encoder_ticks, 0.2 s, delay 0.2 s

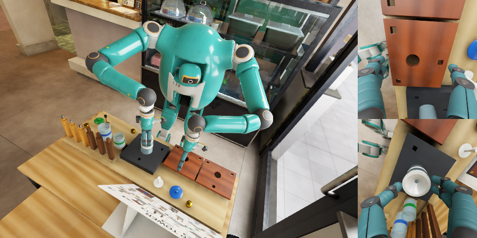R joints 76 45 -68 105 75 -86 55, 429 -94 136, -1 3 -100, 94 33 0, 58, tips 0 -41 146, 12 35 146, -12 35 147. L joints 63 41 -62 102 -117 89 58, 421 109 70, -1 -1 -100, 98 -19 -1, 126, tips 0 75 145, 12 -74 146, -12 -74 146. Torso joints 468. Base. Camera 923 95 751, -74 -9 -67, -25 96 15
2908,2561,1274,3240,2903,1068,2670,58,0,-41,146,12,35,146,-12,35,147,2759,2512,1345,3205,717,3062,2704,126,0,75,145,12,-74,146,-12,-74,146,468,0,0,2048

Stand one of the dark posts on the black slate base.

2925,2569,1290,3252,2925,1047,2676,73,0,-46,146,12,44,146,-12,44,147,2759,2512,1345,3205,717,3062,2704,126,0,75,145,12,-74,146,-12,-74,146,468,0,0,2048
